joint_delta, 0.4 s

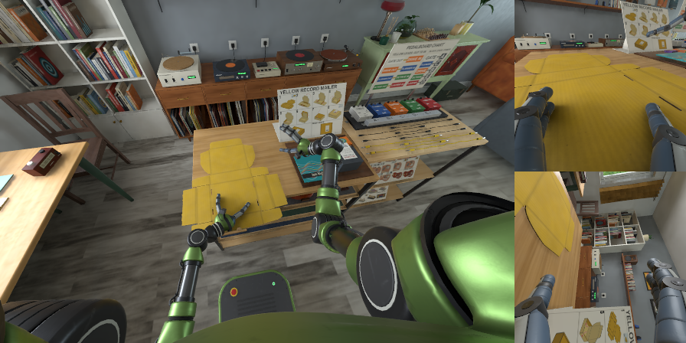R joints 21 21 88 42 -89 -61, 704 -247 177, 68 73 -7, 5 5 100, 126, tips 0 -75 146, 12 74 147, -12 74 147. L joints -9 -21 103 80 -54 5, 490 38 17, 90 -36 -23, -39 -92 -7, 126, tips 0 75 146, 12 -74 147, -12 -73 147. Torso joints 638. Base. Head -10 54. Camera 104 -14 774, 58 -10 -81, -17 -99 0

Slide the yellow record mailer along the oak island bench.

R492490478520541482500t500500500i500500500m500500500 L494488531473506539500t500500500i500500500m500497499 B500500500
